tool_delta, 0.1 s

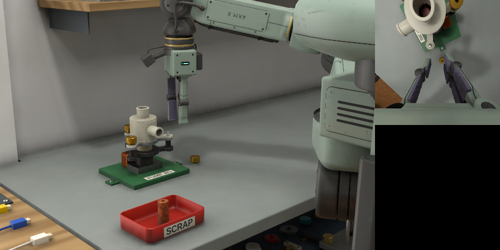R -19 319 1231, 0 100 0, -28 0 96, 29. Camera 444, 0 27 96, 100 1 0

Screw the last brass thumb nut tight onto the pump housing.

R475512540500500522500
